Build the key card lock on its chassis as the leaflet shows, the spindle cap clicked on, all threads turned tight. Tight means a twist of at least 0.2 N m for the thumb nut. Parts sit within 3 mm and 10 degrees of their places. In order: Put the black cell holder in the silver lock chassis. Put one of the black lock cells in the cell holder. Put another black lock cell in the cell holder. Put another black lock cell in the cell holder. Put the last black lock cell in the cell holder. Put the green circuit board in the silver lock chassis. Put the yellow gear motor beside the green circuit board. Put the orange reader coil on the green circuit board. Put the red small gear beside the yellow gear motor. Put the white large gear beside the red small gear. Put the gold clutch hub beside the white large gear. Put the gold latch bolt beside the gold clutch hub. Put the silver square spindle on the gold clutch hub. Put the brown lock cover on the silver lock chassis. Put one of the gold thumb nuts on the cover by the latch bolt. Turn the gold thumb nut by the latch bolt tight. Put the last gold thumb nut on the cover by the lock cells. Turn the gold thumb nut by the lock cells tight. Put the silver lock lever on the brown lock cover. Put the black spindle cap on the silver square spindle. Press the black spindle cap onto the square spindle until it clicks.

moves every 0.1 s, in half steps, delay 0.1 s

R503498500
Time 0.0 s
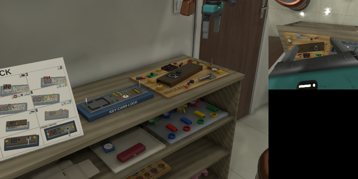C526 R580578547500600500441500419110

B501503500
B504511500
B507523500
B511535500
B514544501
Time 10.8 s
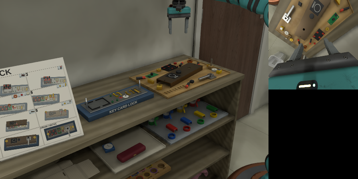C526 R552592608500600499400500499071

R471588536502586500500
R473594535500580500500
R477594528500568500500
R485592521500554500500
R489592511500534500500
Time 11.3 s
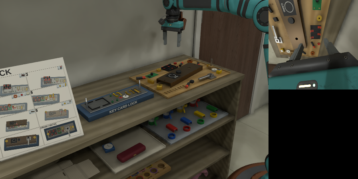C526 R546612617500600500421500561071

R494588505501518501500
R497580500501508501500
R501570499
R501554499
R501536499
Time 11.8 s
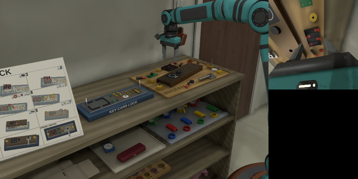C526 R544632619500600500432500573071

R500520497
R500508497
hold
hold
hold
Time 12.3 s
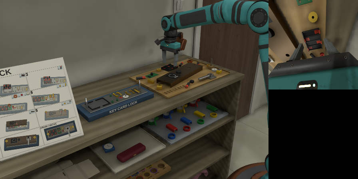C526 R544638619500600500432500573071

R500502497
R500508497
R500514497
R500518497
R500516497
R500514497501500499497
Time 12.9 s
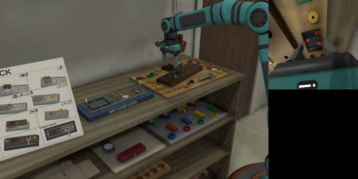C526 R544642619500600500432500573071

hold
R500502497500500500479
hold
hold
hold
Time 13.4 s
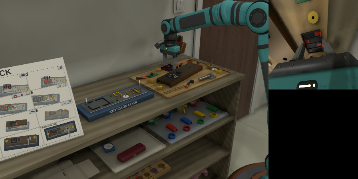C526 R544643619500600500432500573058

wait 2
R501496499
R501490499
R500478497
R494454489
R484432477
R463422452
R443428426500502500500
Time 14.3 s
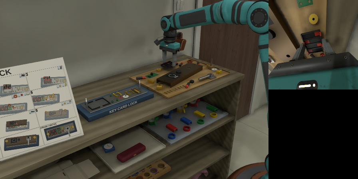C526 R543636618500600500432500573058

R421448403500504500500
R410468388
R403484380500504500500
R401492377
R401498376499504502500
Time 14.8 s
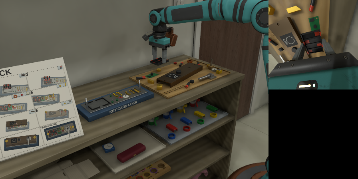C526 R525626596500600501434500575058

R401498376499504502500
R401498375499504502500
R400498376499504502500
R401498375499504502500
R400498376499504502500
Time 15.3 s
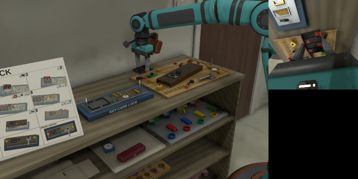C526 R502626568500600501436500577058

R401498378
R400500379499504502500
R401498378
R401498376499504502500
R402500379497504500500
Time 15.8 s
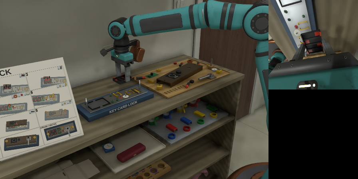C526 R479625540500600501439500579058

R405504384
R416512396499504502500
R429518415
R454524441
R473524466
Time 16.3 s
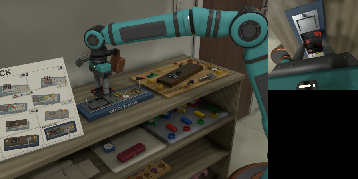C526 R458628514500600501441500581058

R489524485
R496522495
R500516500
R502510501
R503504500
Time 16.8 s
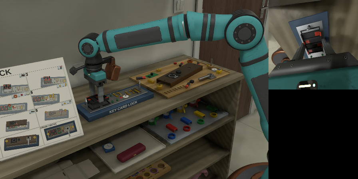C526 R454633510500600500441500581058

hold
hold
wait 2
R503496502
R505496504
R505496504
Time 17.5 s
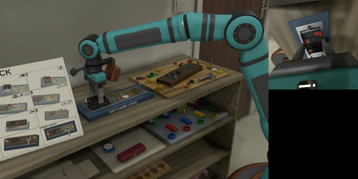C526 R454634510500600500441500581058

R505496504
hold
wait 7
R501498496
R499500492
R499502492
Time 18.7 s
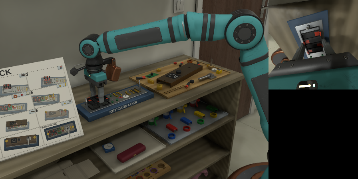C526 R455634510500600500441500581058

R500504497
R503506500
R504506501
R503504500
R502502501
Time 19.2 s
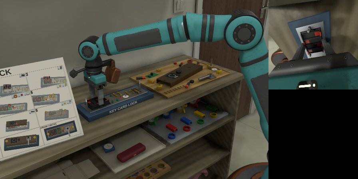C526 R454636509500600500441500581058

R502500501
R503498502
hold
R504498501
R504502501
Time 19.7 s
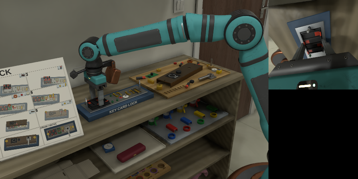C526 R454637509500600500441500581058

R503504500
hold
R502500501
R502500501500500500500
hold
hold
